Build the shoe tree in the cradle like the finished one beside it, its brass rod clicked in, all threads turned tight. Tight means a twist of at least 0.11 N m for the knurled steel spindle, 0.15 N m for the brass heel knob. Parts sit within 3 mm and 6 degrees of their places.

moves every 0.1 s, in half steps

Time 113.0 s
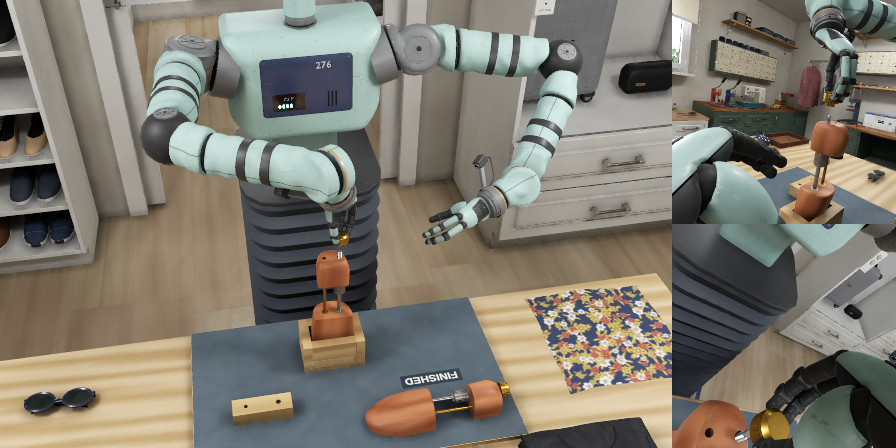C538 R502707507497599490537510592020t513523604i520556605m505557605e431660516 L547728538413548506522527594078t513506605i518416606m503415605e617675610

hold
R496500501
Rt501517495i498492498m500492497
Rt502519494i498491498m500491497
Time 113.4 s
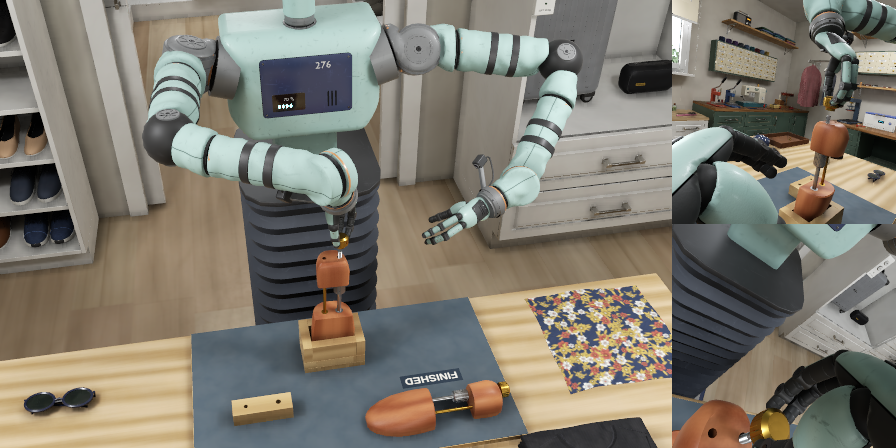C538 R502708507497599490535510593020t513523604i520556605m505556605e431661516 L547728538413548506522527594078t513506605i518416606m503415605e617675610

Rt502520493m500490496
R498500502500500498500
R496504501t501518494
R494504501500500498500m500491497
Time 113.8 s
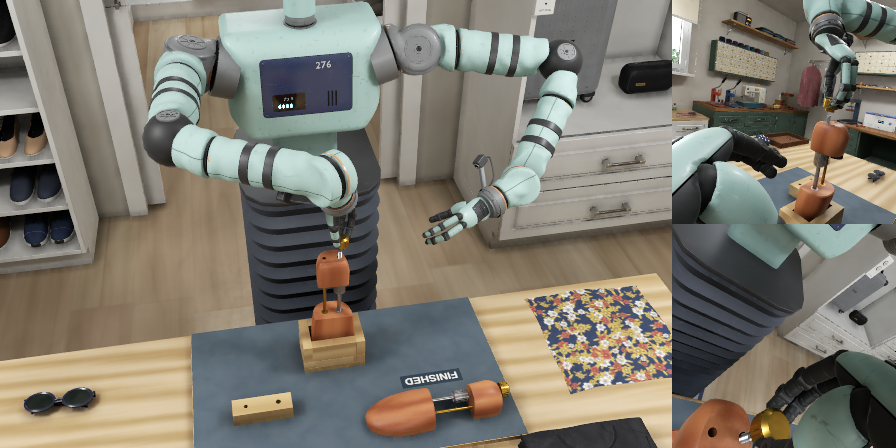C538 R502709507497600491535510593020t513524604i520556606m505557605e431662516 L547728538413548506522527594078t513506605i518416606m503415605e617675610

R494504501t501517495
R496504501500500498500t501516495i499491497
R498504502
R497504504t501515496i499492498
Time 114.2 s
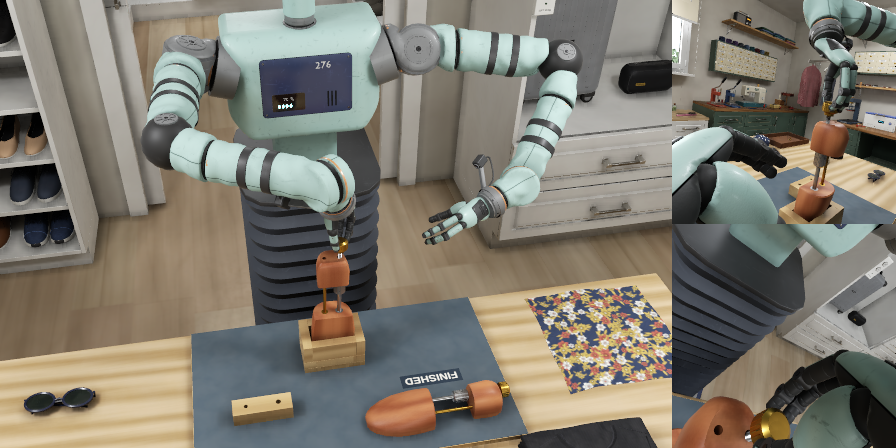C538 R502711507498600491535509593020t513523604i520556605m505557605e431663516 L547728538413548506522527594078t513506605i518416606m503415605e617675610

R497504504m500492497
R498504502
R496504501t501515496
R496504501
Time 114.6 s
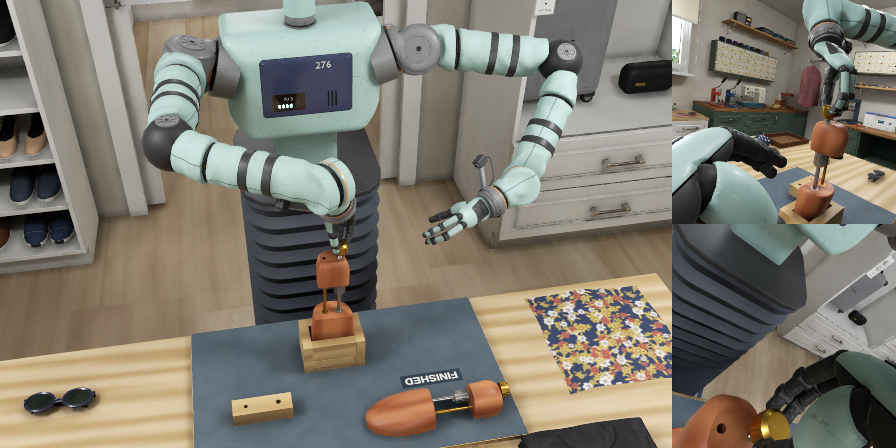C538 R502713507498600491535509593020t513523604i520556605m505557605e430664516 L547728538413548506522527594078t513506605i518416606m503415605e617675610

R498504502t501513496i499493498m500493497
Ri499494498
Rm500494498
Rt501515496i498494498m500493498
Rt502518495i498492498m500492498
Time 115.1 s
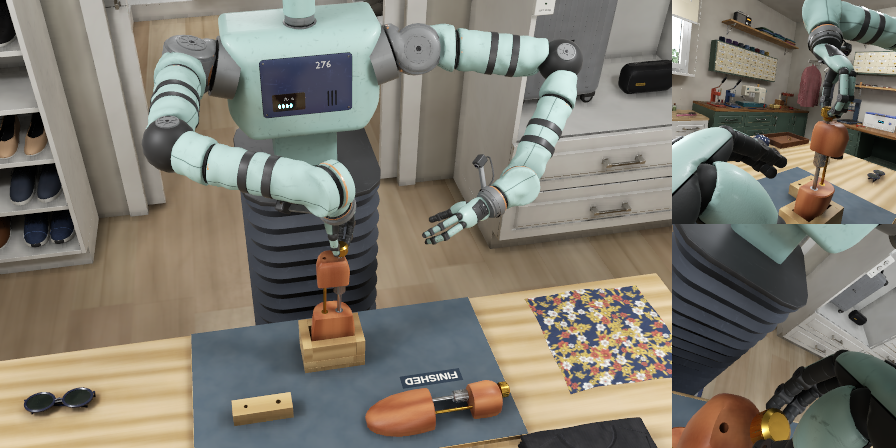C538 R502713507498600491535509593020t512523604i520555605m505556605e431664516 L547728538413548506522527594078t513506605i518416606m503415605e617675610

R496498501498504500500t502520494m500491497 L494496499498498500500t500501500i500499500m500499500
R496498501498524498500i499491498 L483496491496492501500
R498500502498548498500t502518494 L473496481491484503500
R496500501498572498500t502517495 L459496470491478503500
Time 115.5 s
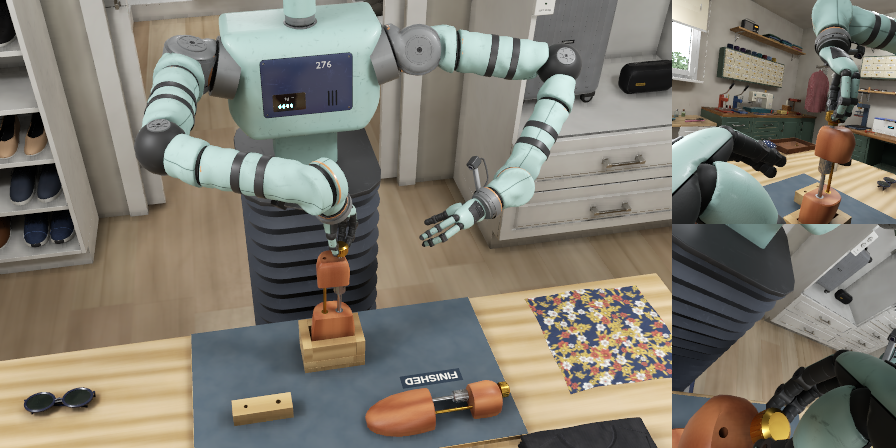C538 R502713507497599490552510585020t512523604i520555605m506557605e426666516 L544728535412548499516530594080t512507604i518414605m503415605e617678611

R496498499497590495500t502516495i498492498m500492497e434536504 L452494463494476501500
R496498497497598493500t502515496i498493498 L449494458496476501500
R496500497499598494500t502514496 L449494458500478502500
R496500499499598494500m499493498 L451494457505482505500
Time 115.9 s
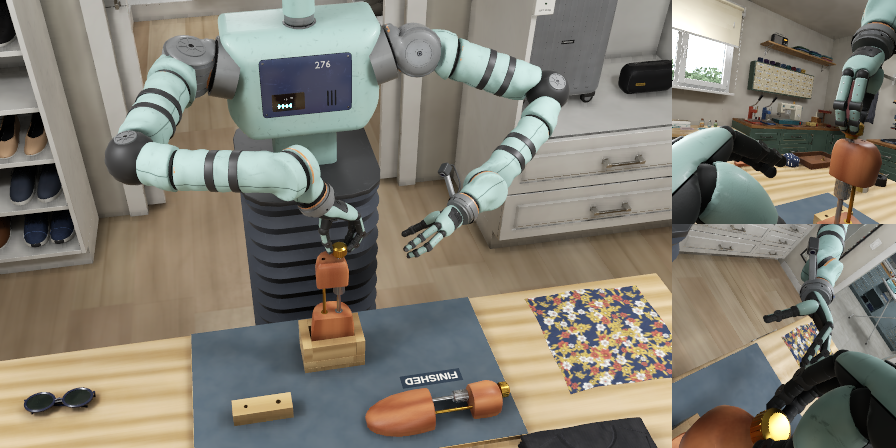C538 R501713506494599492595508530020t512523605i520555605m506556605e412672517 L533727525413546483499533594080t512507604i518415605m503415605e613695610

R498500500497594495500t502514496i499494498 L451496457507486507500
R500500502497580495500e495552507 L451496455510492510500
R500500502499562496500t502516495e518616515 L449496454511496516500
R496498497498536498500i499493498m500492497e519594516 L435498458513500527500
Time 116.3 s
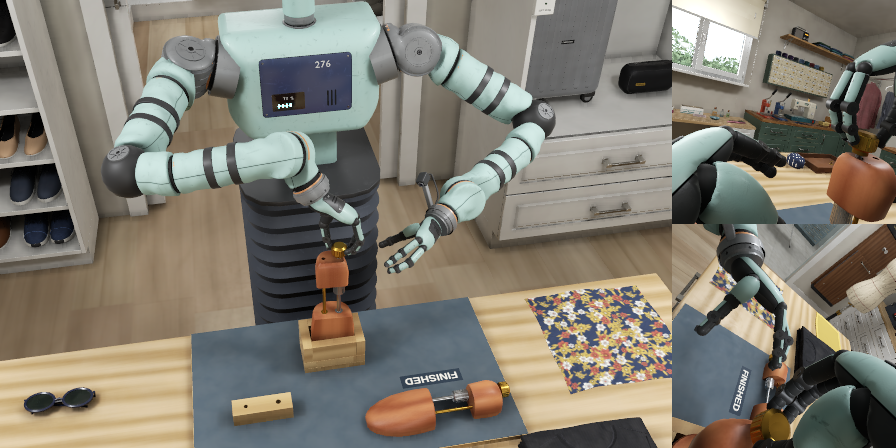C538 R502713507493600495595505470020t512523604i520555605m505556605e411684519 L523727515410539481490525596080t512507604i518415605m503415605e606708601

Rt503517495i499492498 L423502466514500535500
R496500501500502500500t503518494m500491496 L421504477514500537500
Rt503519494i499491498 L425502486512498535500
R497498504t502519494m500491497 L440502493509498528500
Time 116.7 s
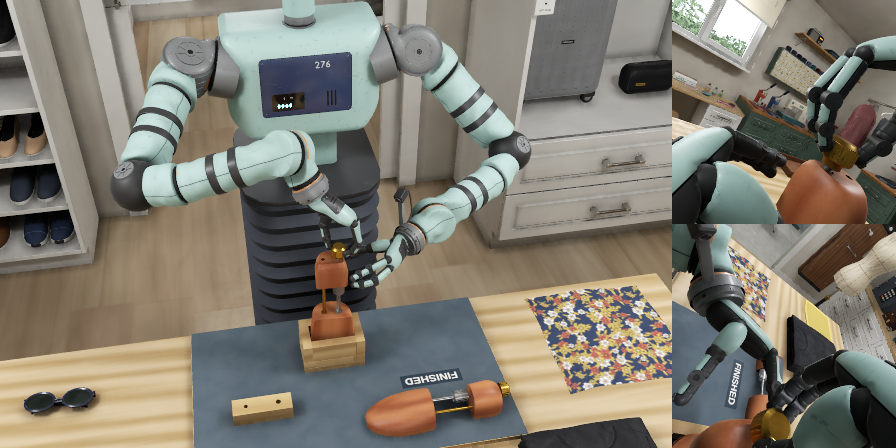C538 R501713506493600495594505465020t513523604i520556605m505556605e412688520 L506727509403515484486511598080t512507604i518415605m503415605e592722594

L458502496507498519500
L470500497506498513500
Rt502518494 L480500498504498509500
Rt502517495m500492497
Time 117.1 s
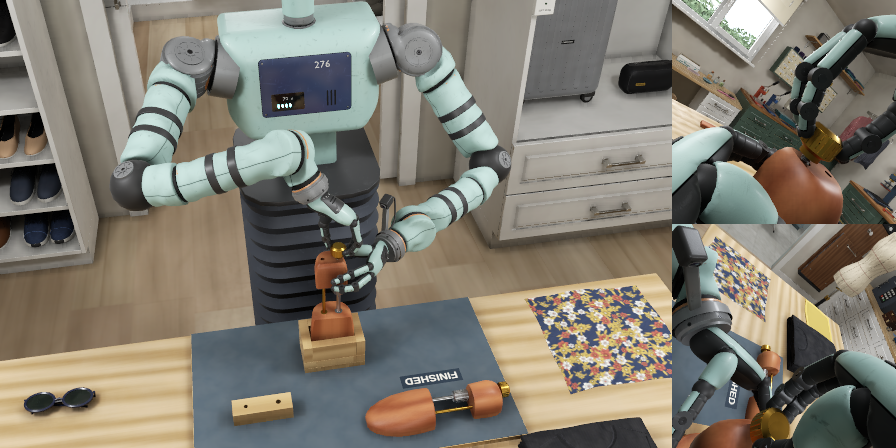C538 R501713506493600495594505465020t513523604i520555605m505556605e412688520 L498727508402504483483505599080t512507604i518415605m503415605e584729594

hold
Rt501516495i498492497
hold
Rt501512497i499494498m500494498 Lt500497500i500501500m500503500
Rt500504499i500498500m500498499 Lt500491500i500506500m500508500
Rt500499500i501501500m500501500 Lt500488500i500510500m500512500
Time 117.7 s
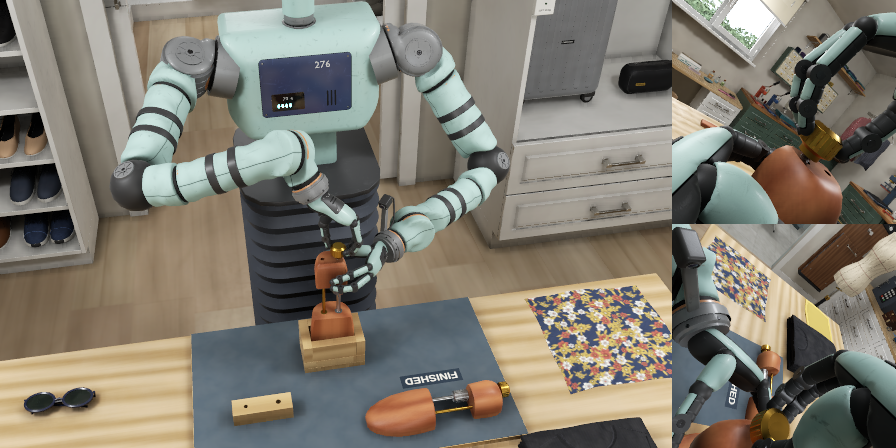C538 R501713506493600495594505465021t513522605i520556605m506556605e412688520 L498727508402504483483505598073t513503605i518417606m503418605e584729594

Ri500501500m500501500 Lt500489500i500510500m500512500
Rt500499500i500502500m500502500 Lt500496500i500510500m500505500
Rt500498500i500503500m500503500 Lt500495500i500503500m500505500
Rt500495500i500507500m500506500 Li500503500m500501500
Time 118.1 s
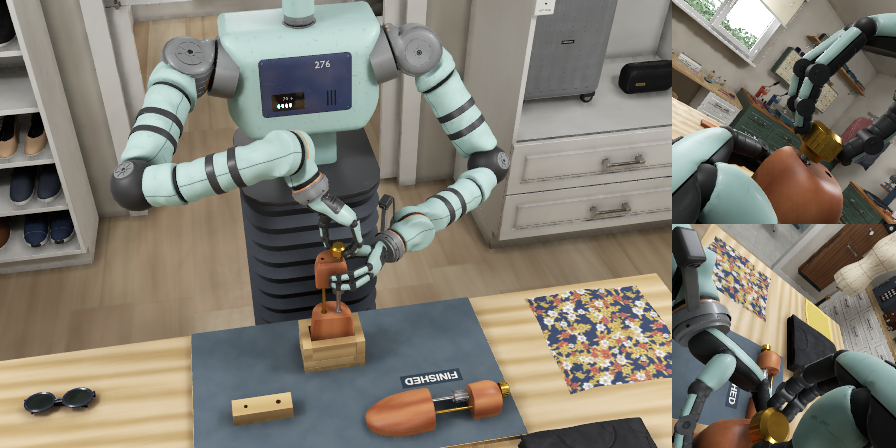C538 R501713506493600495594505465026t513520605i520558605m506559605e412688520 L498727507402504483483505598054t513494605i517428606m503428605e584729594

Rt500491500i500509500m500508500 Lt500492500i500503500m500502500
Rt500493500i500507500m500506500 Lt501476497i500514499m500508499
Rt500496500 Lt503462490i500524496m500514497
Lt503462489i499525495
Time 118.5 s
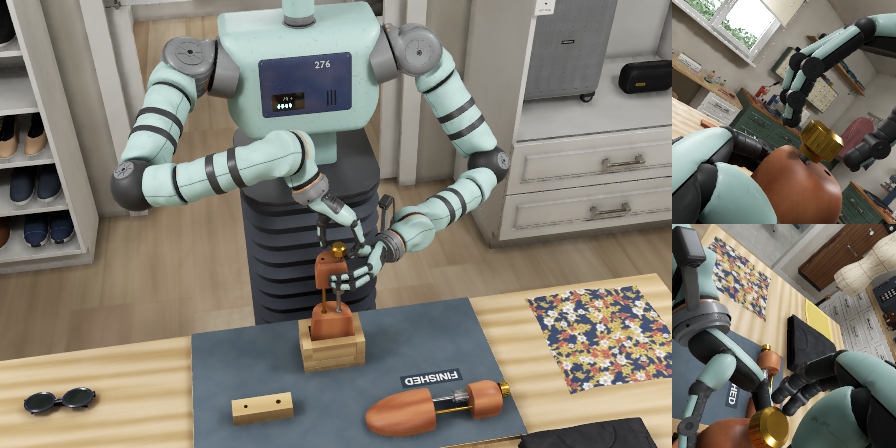C538 R501713506493600495594505465040t513513605i521566605m506566605e412688520 L498727507402504483483505598049t512491605i518429606m503429605e584729594

Lt503465490i499524495m500515497
R500498502500496500500i499500500 Lt503471493i499519497m500512498
R500498502500474502500 Lt502478496i500514498m500509498
R499498504502448502500 Lt501485498i500510499m501507499
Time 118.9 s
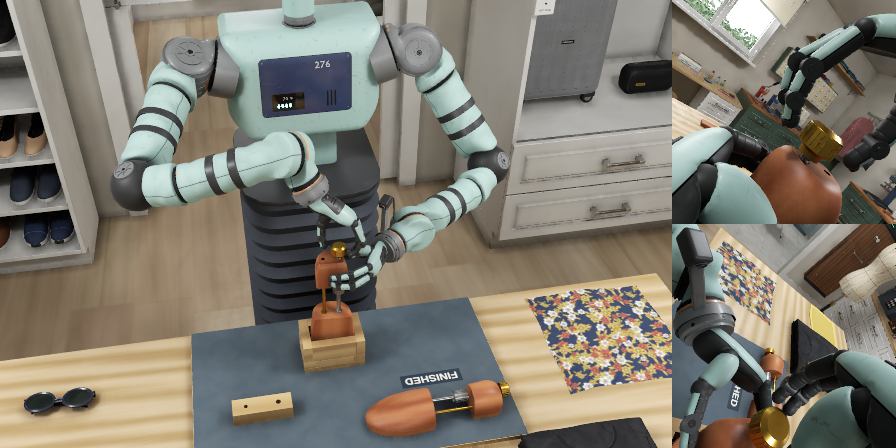C538 R501714506493600494596506474041t513512605i520567605m506566605e412688520 L498727508402504483483505598049t513490605i517429606m503429605e584729594

R499498504502422502500 L498498502t500489499i500507500m501505500
R499498504501404504500 Lt500492500i500505500m500504500
R499496504501398504500 Lt500493500i500504500
R499496504503396505500
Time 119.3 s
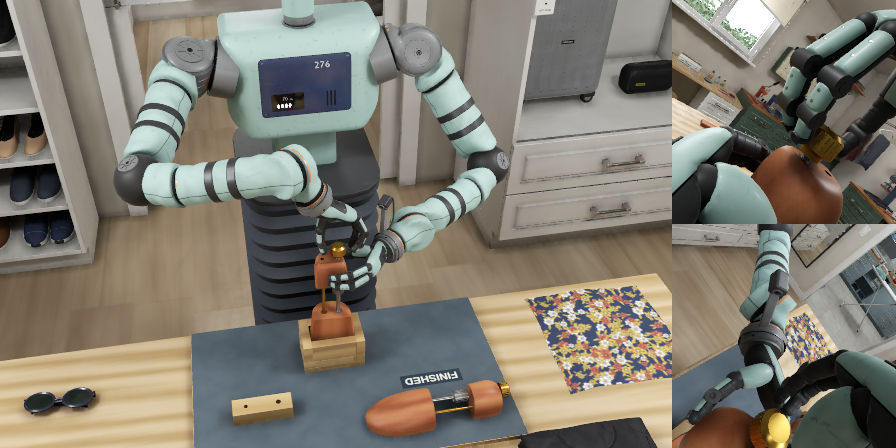C538 R501714507495599491591508540041t513512605i520567605m506566605e416683518 L498728507402504483483505598051t513492605i517429606m503429606e583729594

R501496504503396505500 Lt501487499i500507500m500506499
R501496504501396504500 Lt501480497i500512499m500508499
R499496506501394504500 Lt501474495i500516498m500510498
R497496506501396504500 Lt501476495i500515498
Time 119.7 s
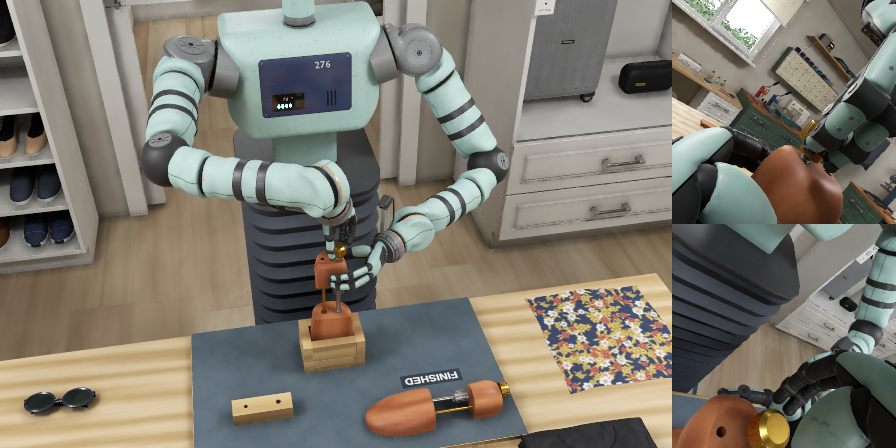C538 R502714507498600491534509594041t513512605i520567605m506566605e431670516 L498728507402504483483505598049t513491605i518430606m503429605e583729594

R497496504501396504500 Lt501478496i500513498m500509498
R497498504501396504500 Lt501482498i499511499m500507499
R495498503501396504500 Lt501486498i499508499m500506499
R495498503499398506500 Lt500490499i500505500m500504499
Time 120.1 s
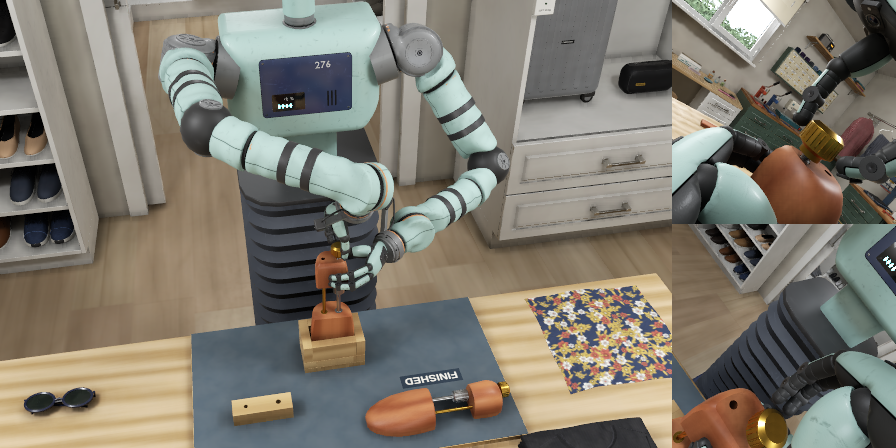C538 R501714507502600493456507590041t513512605i520567605m506566605e449657520 L498728507402504483483505598049t513492604i517430605m503430605e583729594

R495498503499412504500 Lt500492500i500504500
R493496503501432504500 Lt500494500i500503500m500503500
R494498501500462502500 Lt500492500i500504500m501504500
R496498501 Lt501487499i500507500m501506500
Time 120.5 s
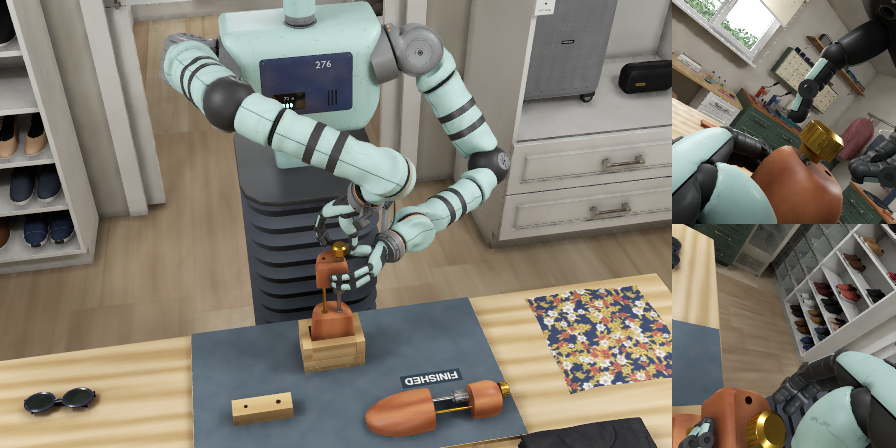C538 R501713507502600495418505557041t513512605i520567605m506566605e456650524 L498728508402504483483505598051t512492605i518429605m503429605e583729594

R496498501500498500500 Lt501481498i500511499m500508499
Li499512499
Li499511499
Lt501483498i499510500
Lt501484498i500509499m500507499
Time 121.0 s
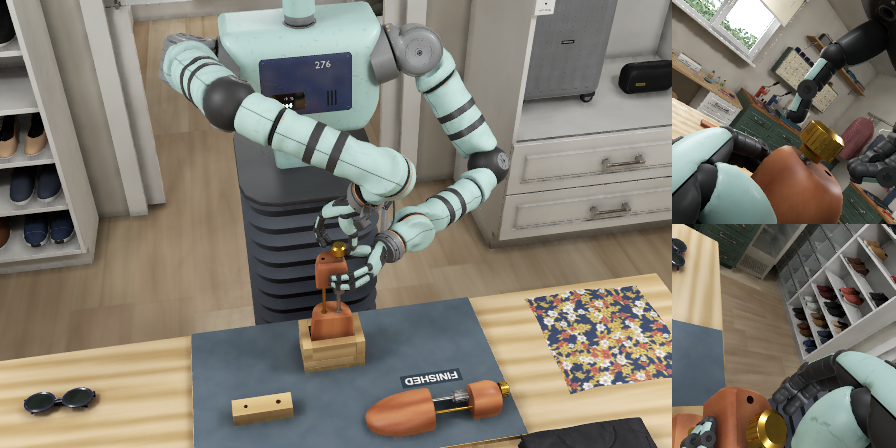C538 R501713507502600495418505557041t513512605i520567605m506566605e457650524 L498728507402504483483505598050t512492605i517430606m503429605e583729594

R497498504
L495496503t501485498i500509499
R497498504 Lm500506499
Lt501486499i500508500
Lt501488499i500507500
Lt501489499m501505499
R496498501495500495500t500506500i500495500m500495500 Li500507500
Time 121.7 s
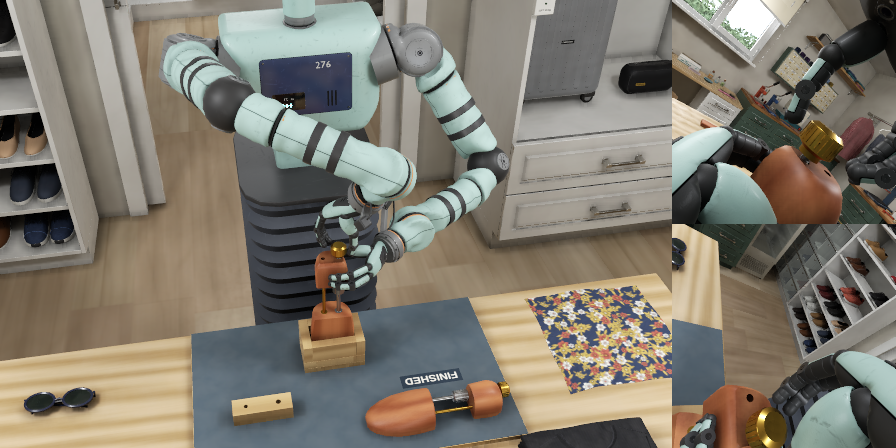C538 R501714508502600495418505557041t513512605i520567605m506566605e457650524 L498727508402504483483505598050t512492604i518429605m503429605e583729594

R496498497486500487500t500511500i500489500m500489500e470508484
R496498497486500487500t500509500i500491500m500491500 Lt502488499m500506499
Rt501511498i500496499m500496499 Lt502486499i499508499m500507499
Rt502524492i499490497m499490496 Li499509499
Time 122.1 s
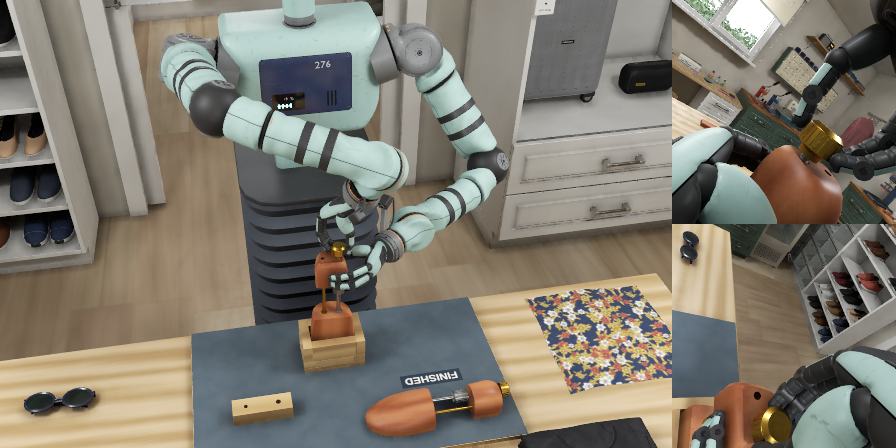C538 R501714506509599487418515556024t513521605i520558605m506558605e451651522 L498727508402504483483505598050t512492604i518429605m504429605e583729594

Rt504536483i498482494m499483492
Rt504536481i498480493m499481492 Li500508500
Rt505536481i498479493m499481492
R498496502498512498500t504530486i498482495m499484494 Lt501487499i500507500m500506499
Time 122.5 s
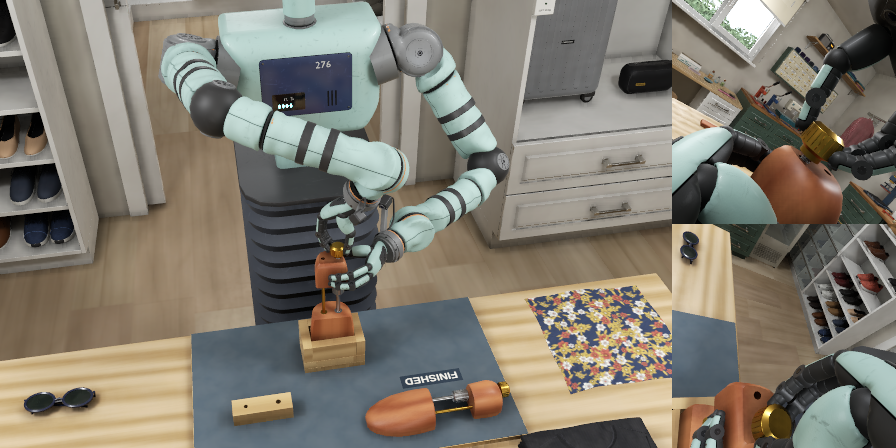C538 R501714506509599488418514556019t513525604i520557605m505557604e452651522 L498727507402504483483505598050t513492604i517429605m504429605e583730594

R496496501498538498500t503524491i497486496m500488496
R495496503498564498500t502519493i497490497m501491497
R497498504497586495500t502516495i497492498m500492498
R497498504497596493500t502513496i498493498m500494498
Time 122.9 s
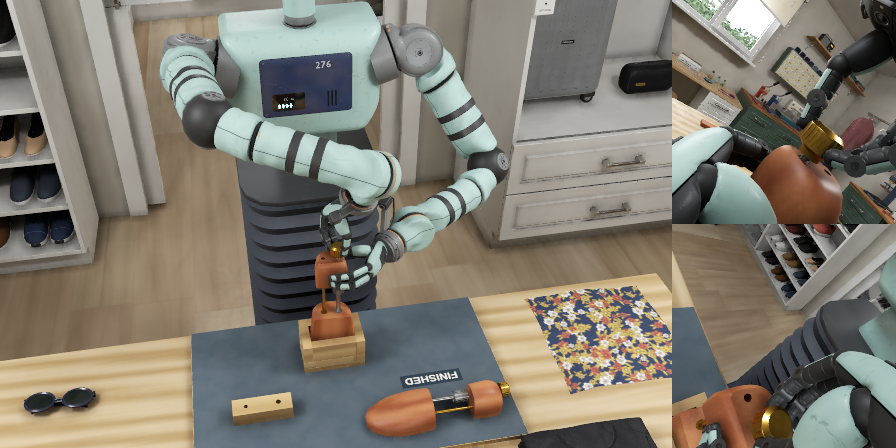C538 R501714506504598483452517586020t513524604i521557605m505557605e447656520 L498727508402504483483505598050t513491604i518429605m504429605e583729594

R498498502497600493500t502513496
R496498501497602495500t502514496
R498498502497600495500t502517494i498491497m500492497e439564491
R498498502497600495500t503521493i498489497m500490497
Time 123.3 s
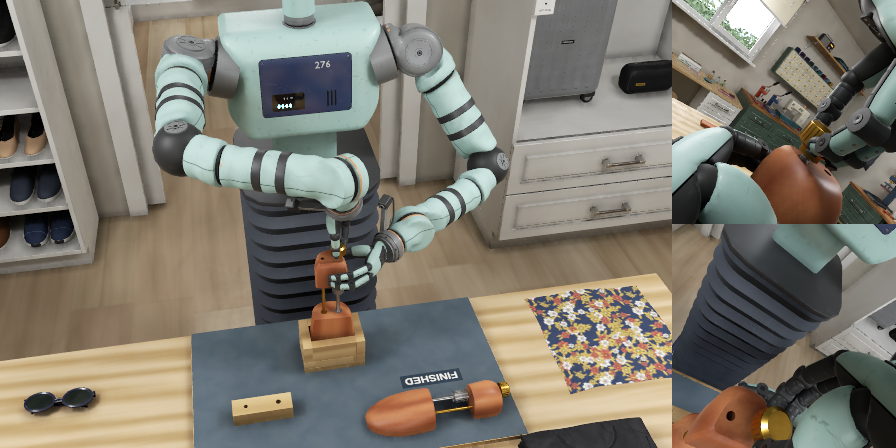C538 R501714506494598481526520595021t513523604i520557605m505557605e433669516 L498727508402504483483505598050t513491604i518429605m504429605e583729594

R498498502499600496500t503523491i498488496m500490496
R497498504499600496500t503525491m500489496
R497498504497600495500
R497498504497600495500i498488497
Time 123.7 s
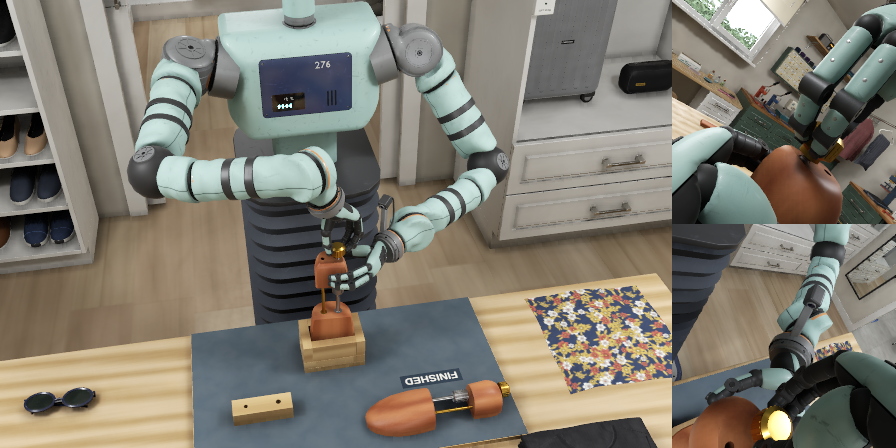C538 R501714506485598487580519557021t512523604i520557605m506556605e421680517 L498727507402504483483505598050t513491604i518429605m504429605e583729594

R497498504497600495500
R499498504497592495500e480528509
R499498504498574498500t503522492m499490497
R499498504498550498500t503521493i499489497m499491497
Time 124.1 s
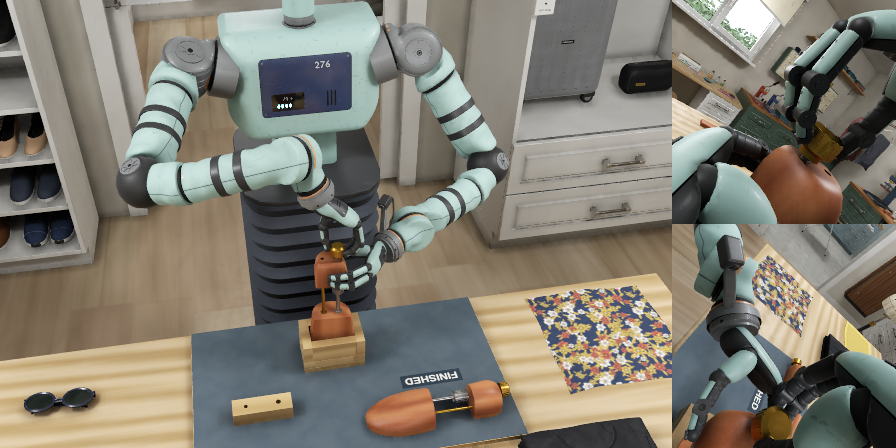C538 R501714506484599498597516484021t512523604i519557605m506556605e415685519 L498727507402504483483505598050t513491604i518429605m504429605e583729594

R499498504498522500500t503520493i499490497
Rt503516495i499491498m500493498
Rt503513496i499493498m500495498
Rt502512496
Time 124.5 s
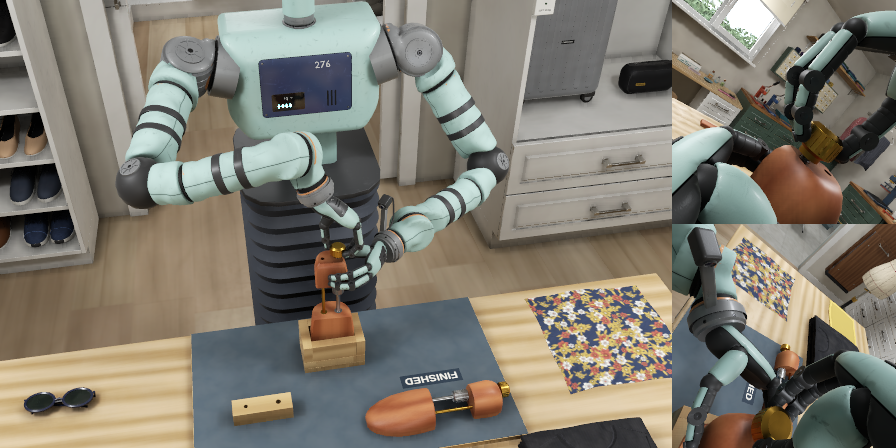C538 R501714506484599499595515474021t513523604i520557605m505557605e415686519 L498727507402504483483505598050t513491604i518429605m504429605e583729594

Rt501506498i499496499m500497499
Rt499500500i500499500m500499500
Rt499500500i500501500m500501500
Rt500499500i500502500m500502500
Rt500499500i500503500m500503500
Rt500498500i500503500m500503500
Rt500492500i500508500m500509500
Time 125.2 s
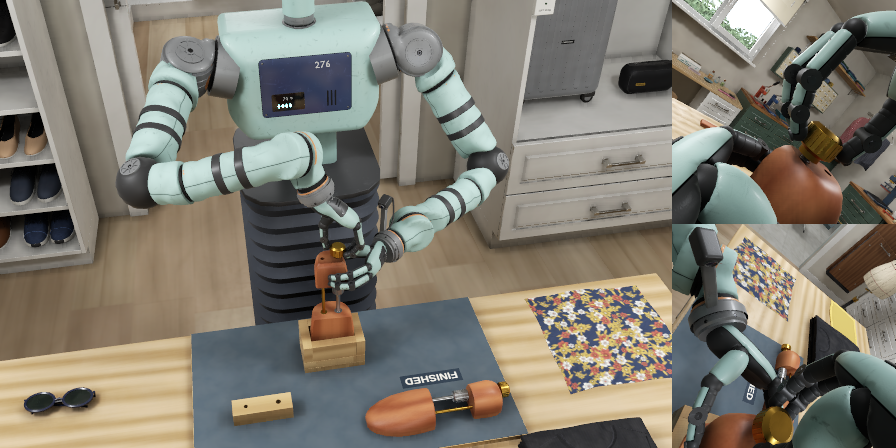C538 R501714507484599499595515474026t512520604i520560605m505559605e415686519 L498727508402504483483505598050t513491604i518429605m504429605e583729594

Ri500506500m500507500
Rm500504500
hold
hold
hold
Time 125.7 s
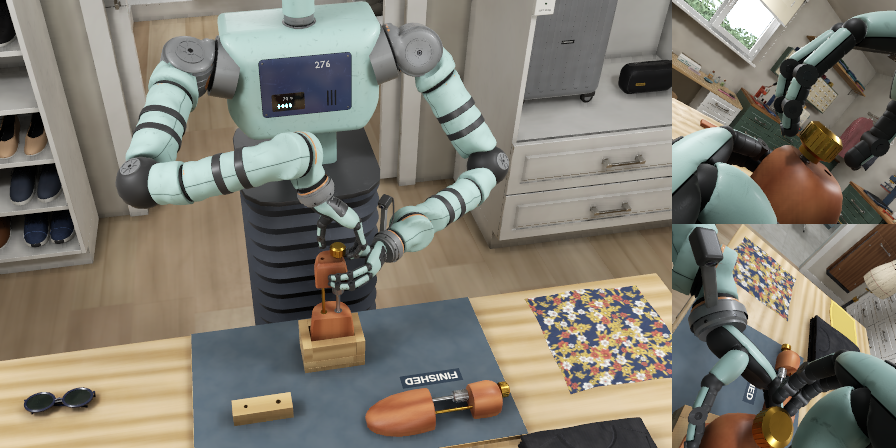C538 R501714507484599499595515474041t512513604i520566605m505566605e415686519 L498727507402504483483505598050t513491604i518429605m504429605e583729594

R497496504500484500500
R497498504502458502500
R499498504501430504500
R500498502501408504500
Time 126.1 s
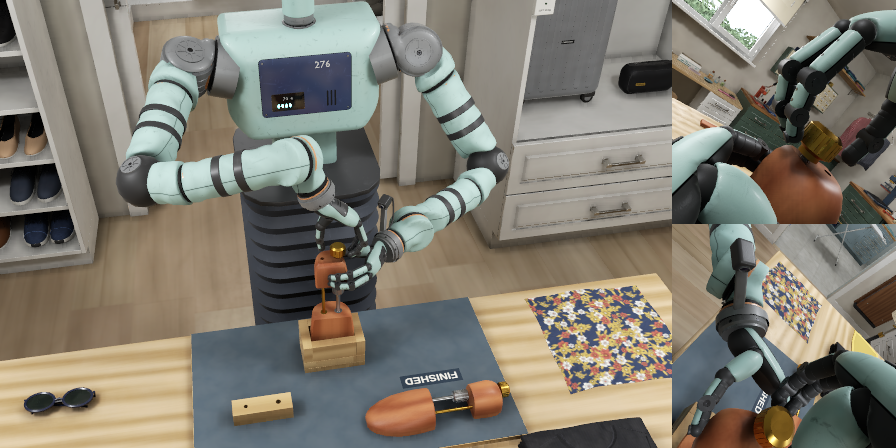C538 R501714507483598495598517505041t512513604i520566605m505566605e416684519 L498727507402504483483505598050t513491604i518429605m504429605e583729594

R500496502503396505500
R499496504503390505500
R499496504503390505500
R497496504501390504500
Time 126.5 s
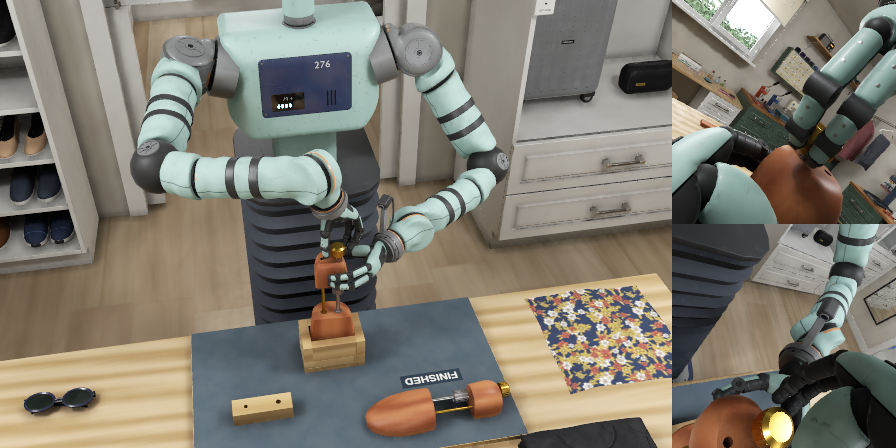C538 R501714506488598485562519576041t512513604i520566605m505566605e426674516 L498727507402504483483505598050t513491604i518429605m504429605e583729594

R497496504501390504500e571450501
R500496502501390504500
R500498502501390504500
R497498504501390506500
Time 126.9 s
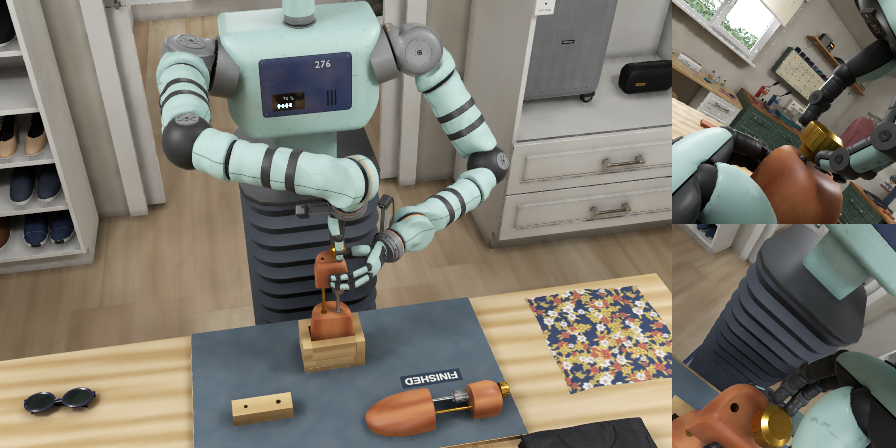C538 R501714506500598482484518597041t512513604i520566605m505566605e441662518 L498727507402504483483505598050t513491604i518429605m504429605e583729594

R497496504501392506500
R498496502501390504500
R496496501503390505500
R495496503503390505500
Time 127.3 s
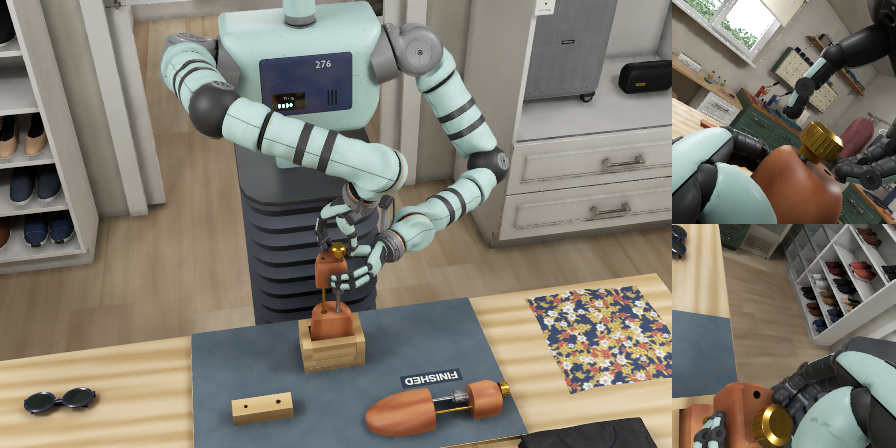C538 R502714506509599486422516561041t512513604i520566605m505566605e452650522 L498727508402504483483505598050t513491604i518429605m504429605e583729594

R496496501501390504500
R496498501501390504500
R498498502503392505500e487470506
R498496502503392505500
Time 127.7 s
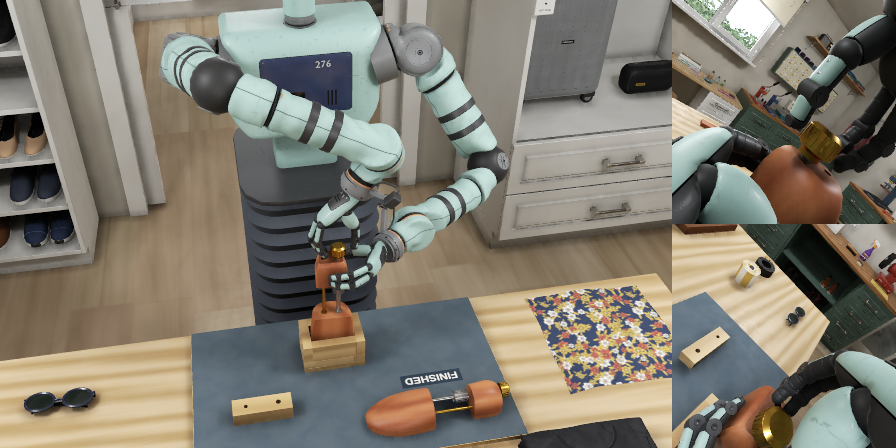C538 R501714506512599499405511472041t512513604i520566605m505566605e452641525 L498727508402504483483505598050t513491604i518429605m504429605e583729594

R498496502503392505500
R498496502503392505500
R497496504501392504500e447486490
R497496504501392504500
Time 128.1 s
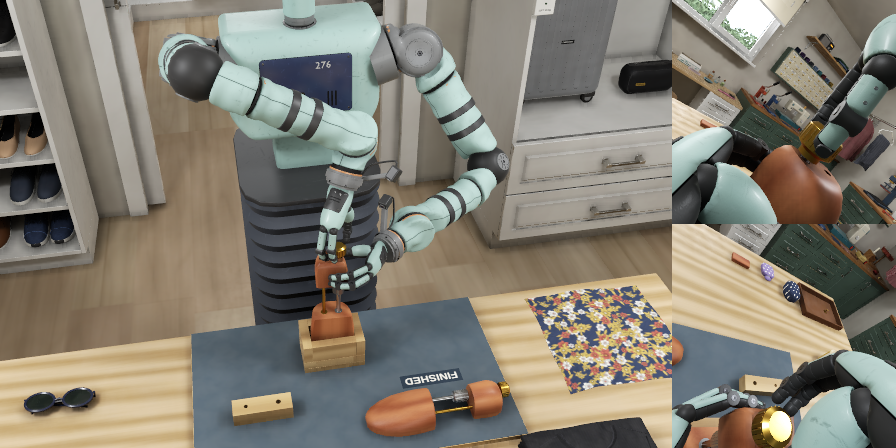C538 R501714507505600508448509415041t512513604i520566605m505566605e443635524 L498727508402504483483505598050t513491604i518429605m504429605e583730594

R498498502503392505500
R498498502505394505500
R498498502504402503500
R498498502502420500500
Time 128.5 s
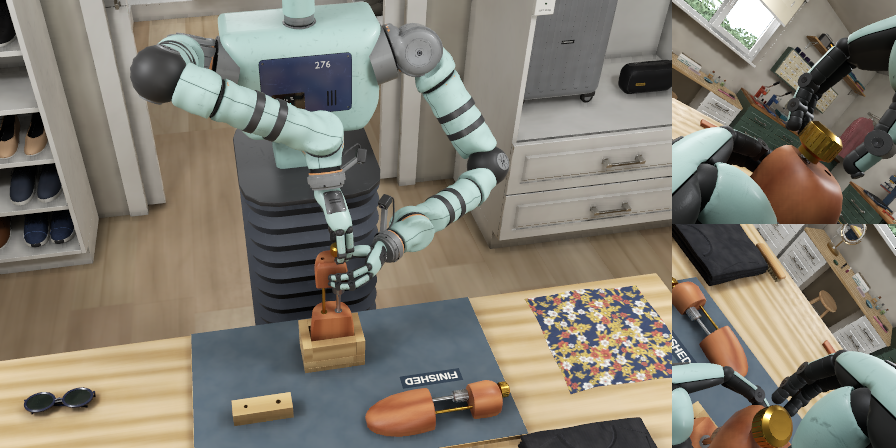C538 R501714507492599509536511407041t512513604i520566605m505566605e428635522 L498727508402504483483505598050t513491604i518429605m504429605e583730594

R498496502502448500500
R498496502502478500500
hold
R500498502500500500500
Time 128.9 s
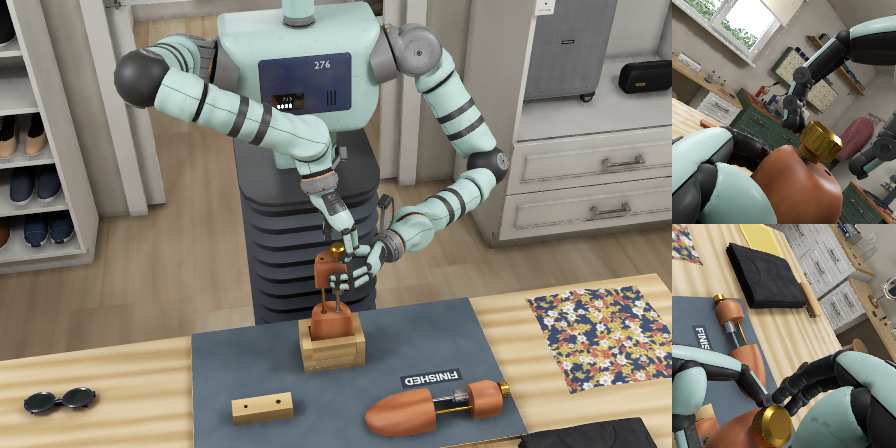C538 R501714507490599507557512419041t512513604i520566605m505566605e424636522 L498727507402504483483505598050t513491604i518429605m504429605e583730594

hold
R499498504t501506500i500495500m501495500
R499496504500502498500t501512500i500489500m501489500
R500496502503500496500t501505500i500498500m500498500
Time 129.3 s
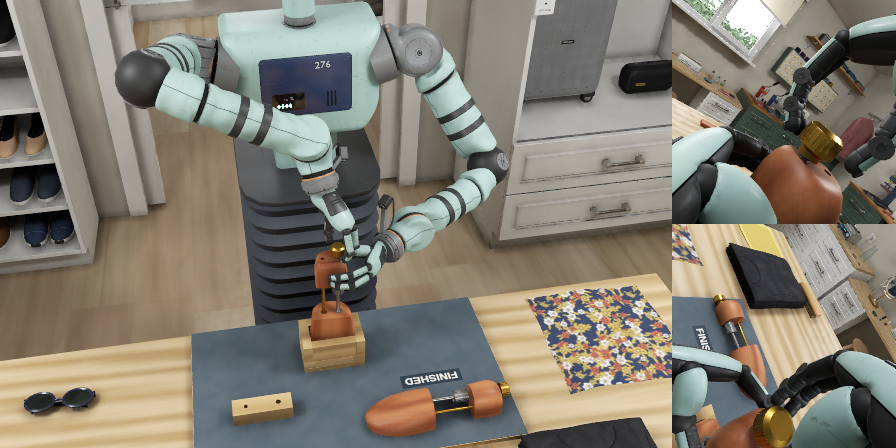C538 R501714507490599507557512419036t512515604i520564605m505563605e424636522 L498727507402504483483505598050t513491604i518429605m504429605e583730594

Rt501518496i499492499m499492498
R500498502500500500500t503529488i498486496m499487494 Lt502487499i500509500
Rt505538480i498479493m499480491
Rt504535481
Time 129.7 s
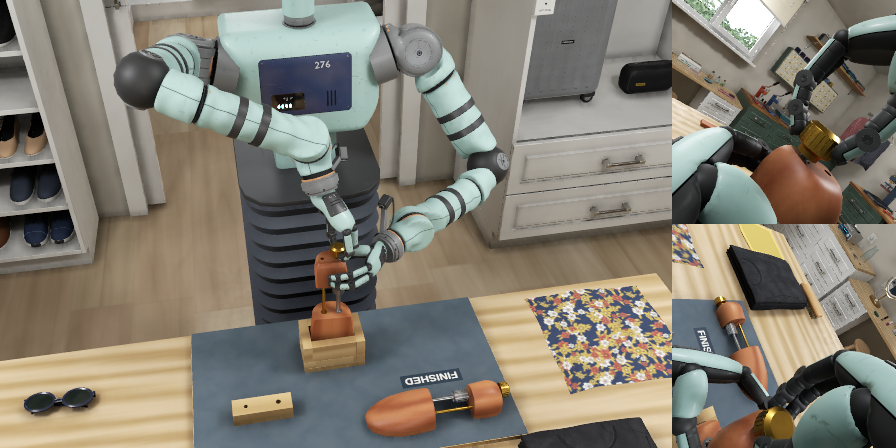C538 R501714507491599508557512419020t514525603i520557605m505558604e423637522 L498727507402504483483505598050t513491604i518429606m504429605e583730594

R498496502t504535481i498481493m500481492 Lt502485499i500510499m500507499
R498496502500516500500t504534483i497482494 Lt502484498m500508499
R498496502500542498500t502531485i496485495m500483494 Li499511499
R497496504498570498500t502527488i497488496m499486495 Li499510499
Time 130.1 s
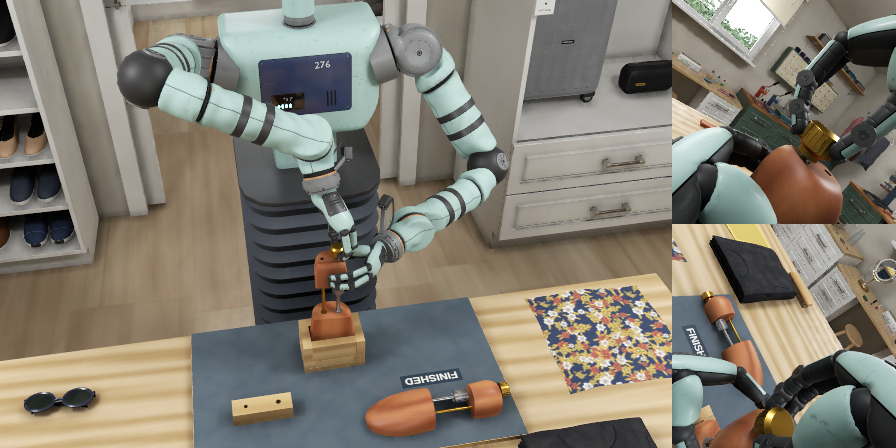C538 R501714507493599510545512411019t514525604i521555605m506558604e426636522 L498727507402504483483505598049t513491604i518429605m504429605e583730594

R497498504498594498500t501520492i497492497m499489496 Lt502485498
R500498502498606498500t501515495i498494498m500492497 Lt502486499i500509500m500507499
R499498504498608498500 Lt502487499
R497496504498610498500t501517494i499492498m500490497 Lt502488499i500508500
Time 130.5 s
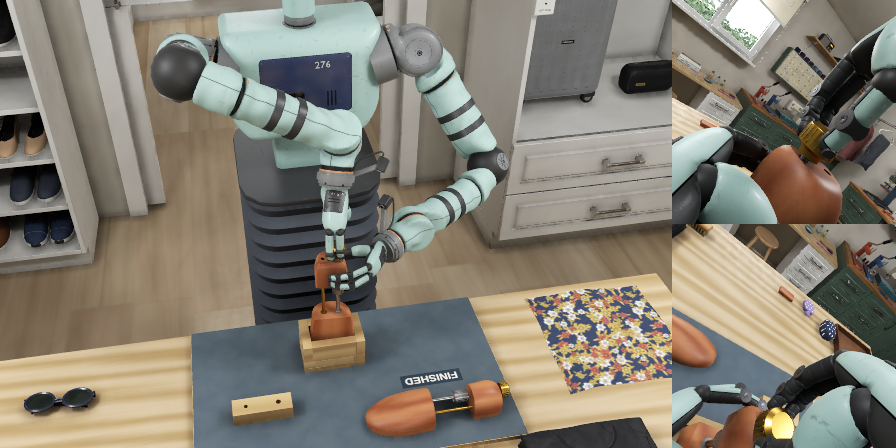C538 R501714507503599510470511405021t513524604i520557605m506558605e440635524 L498727508402504483483505598050t513491605i518429606m503429605e583730594

R497498504500610498500t502521492i499490497m499488496 Lt502487499i500509499
R497498506501610496500t503526490i498488497m499486495e546530502 Lt501485498i500510499
R497496506499610496500t503527488i498487496m499485494 Lt501484498
R497498506498608498500
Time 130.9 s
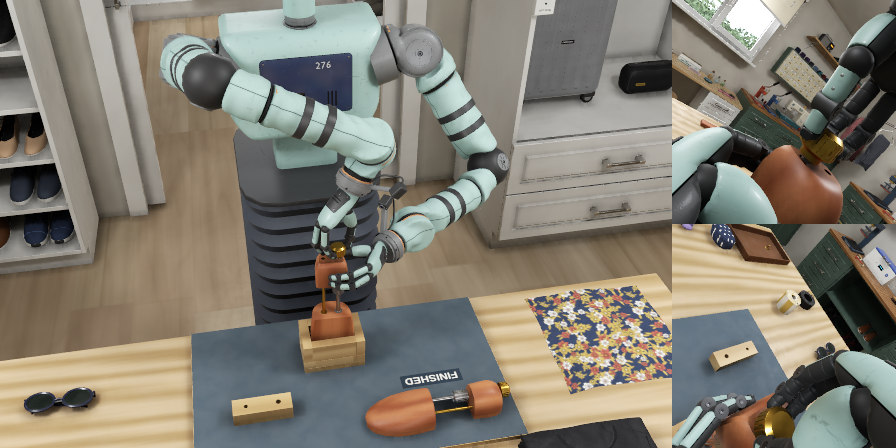C538 R502714506511599504414512451020t514525604i521557605m505558605e450640525 L498728507402504483483505598050t513492604i518429605m503429605e583730594

R497498506498606498500t502526489 Lt501486499i499508500
R497498506499608496500 Lm500506499
R497498506499608496500t502525489 Lt501487499i500507500
R497498506499608496500t501523490i497488496m500486495e481548482 Lt502486499i500508500
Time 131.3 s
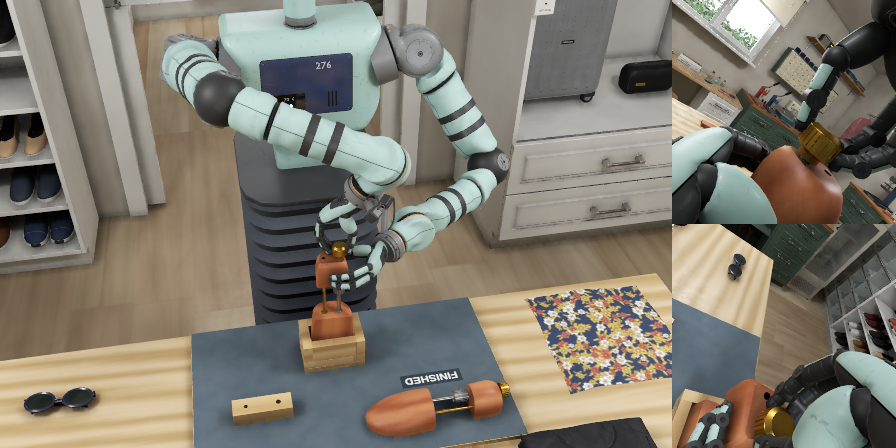C538 R502714506511599491410514541019t514525604i521556605m505558605e453648523 L498727508402504483483505598050t513492605i517430606m503430605e583730595

R495498503499608496500t501522491i497489497m500487495 Lt502484498i500509499m500507499
R495498503499608496500t501521492m500488496 Lt502483498
R497498504499608496500t500518494i498491498m500489497
R497498504499608496500t500513496i498493499m501492498e436562482 Lt502484498
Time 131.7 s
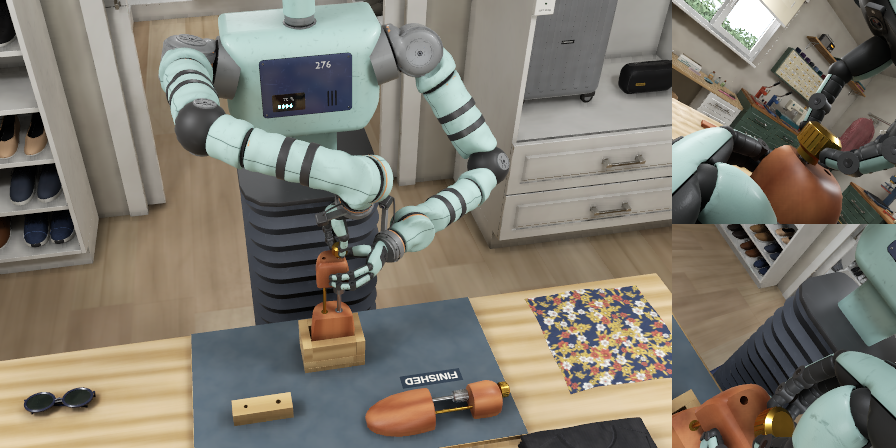C538 R502714506505599484461516591019t514525604i520557605m504558605e443659518 L498727508402504483483505598049t513492604i518430605m503430605e583730595

R498498502499610496500t500514495i498493498m501491497 Lt502486499i500508500m500506499
R498498502499610496500t500517494i498492497 Lt502487499i500507500
R498498502498610498500t500518494i499491497m500490496 Lt502488499
R498498502498610498500t501521492i499490497m499489495 Lt501488499m500506499
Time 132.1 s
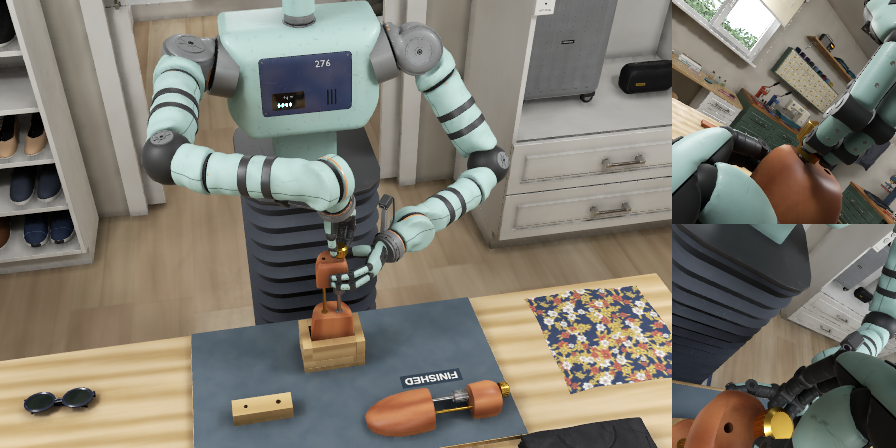C538 R501714506492598485551517584020t514524604i520557605m506558605e428672516 L498728507402504483483505598050t513491604i518429605m503429605e583729594

R500498502499610496500t501524491i499488497m499487495e442558508 Lt501487499
R500498502499610496500t501525490 Lt501486499i500509500m500507499
R498498502501610496500m500487495 Lt501485499
R498498500501600496500 Li499511499m500508499
